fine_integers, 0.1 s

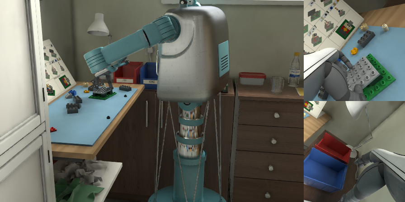R 300 -468 284, 0 0 -100, 100 0 0, 96, tips 15 -12 123, 21 106 124, 4 106 125. L 446 121 38, 0 1 -100, -100 -4 0, 31, tips 15 -17 107, 16 -81 109, 6 -45 63. Base. Camera -590 1696 557, 41 -86 -29, -90 -43 0
29996,-46788,28443,22214,22211,6,9600,1504,-1203,12307,2121,10563,12425,405,10632,12533,44646,12095,3797,-22665,21680,39,3059,1498,-1720,10655,1561,-8056,10857,600,-4502,6292,0,0,0

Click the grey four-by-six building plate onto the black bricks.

30013,-46767,28416,22214,22215,-1,9600,1500,-1198,12309,2123,10560,12426,403,10630,12534,44757,12090,4662,-22673,21676,50,3514,1397,-1408,10907,1509,-8419,11311,602,-4511,6294,1,6,0
